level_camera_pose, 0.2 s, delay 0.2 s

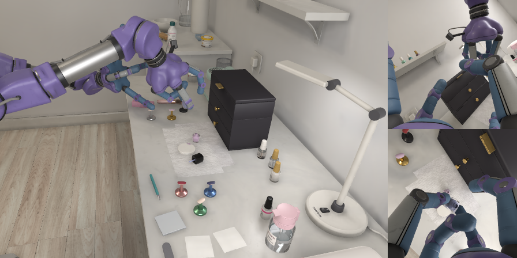R -1 442 885, 46 83 31, 47 7 -88, 21, tips 0 -19 178, 55 0 179, -2 21 182, 26 0 113. L -162 389 1020, 81 -43 -40, -47 -5 -88, 44, tips 0 32 179, 143 0 160, 0 -31 179, -146 0 157. Camera 608, 3 53 85, 100 -6 0
R500610471546583531547507412021t500500500i500500500m500500500r500500500 L459597505581457460453495412044t500500500i500500500m500500500r500500500

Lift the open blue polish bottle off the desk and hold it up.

R482597486528584546571514431006t500508496m500486493 L459597505581457460454495411044i503500497r499500500
